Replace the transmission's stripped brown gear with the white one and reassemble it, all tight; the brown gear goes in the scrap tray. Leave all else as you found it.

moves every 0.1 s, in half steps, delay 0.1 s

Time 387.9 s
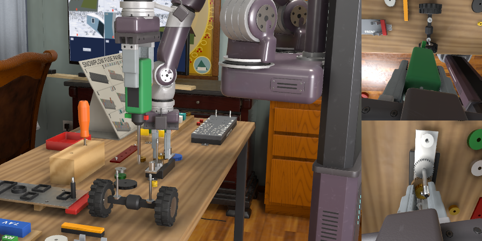C513 R489606596500600500400500501021e517485609 L479541504500600500542500591046e520436536

R474440516
R448460529
R432488537
R429514541
R448534531
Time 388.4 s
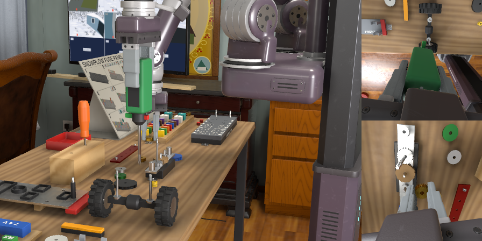C513 R479595601501600500400501501021e515480615 L479541504500600500542500591046e520436536

R469546517
R488554507
R500556502
R502550500
R502542500
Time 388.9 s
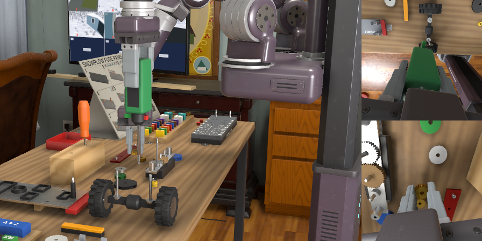C513 R470608606501600500400501501021e509494617 L479541504500600500542500591046e520436536

R504534501
R504524501
R502512500
hold
hold
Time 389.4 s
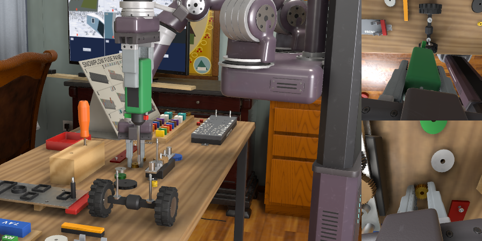C513 R470616606500600500400500501021e508501617 L479541504500600500542500591046e520436536

hold
R502498500
hold
hold
hold
R502498500500500500516
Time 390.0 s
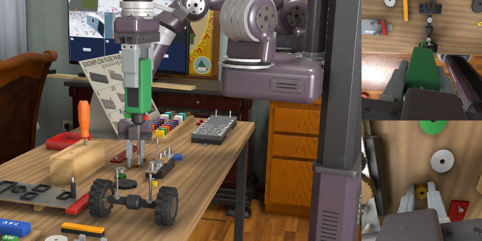C513 R470616606500600500400500501021e508501617 L479541504500600500542500591046e520436536

hold
hold
R503480503
R504454501
R504428501
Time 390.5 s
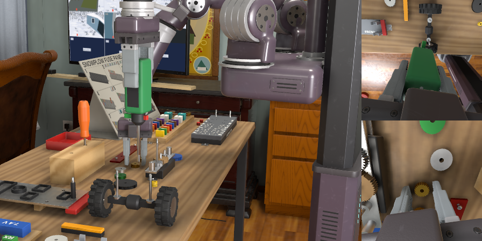C513 R470613606500600500400500501037e508500617 L479541504500600500542500591046e520436536

R506410499500500500505
R518406492
R537412484500500500514
R558432473
R572452464500500498506 L504496501500500502500
